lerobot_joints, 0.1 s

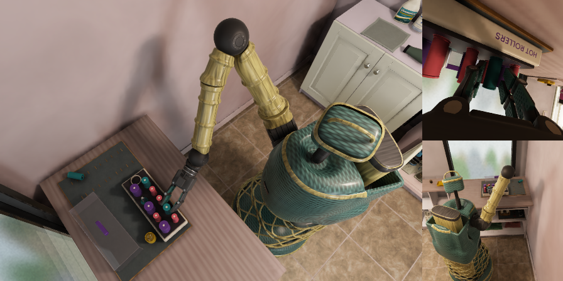R joints 155 18 20 140 155 -35 166, 630 -19 99, 67 60 -43, -67 75 1, 39. Torso joints 413. Base. Camera 571 294 1212, -14 -45 -88, -97 25 3
{"j1.pos": 155.2, "j2.pos": 18.0, "j3.pos": 19.5, "j4.pos": 140.0, "j5.pos": 155.0, "j6.pos": -35.2, "j7.pos": 165.6, "grip.pos": 35, "t1.pos": 413.2, "forward.pos": 0.0, "left.pos": 0.0, "turn_left.pos": 0.0}

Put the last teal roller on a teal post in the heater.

{"j1.pos": 156.5, "j2.pos": 18.5, "j3.pos": 19.8, "j4.pos": 139.9, "j5.pos": 155.2, "j6.pos": -33.7, "j7.pos": 166.0, "grip.pos": 35, "t1.pos": 413.3, "forward.pos": 0.1, "left.pos": 0.0, "turn_left.pos": 0.0}
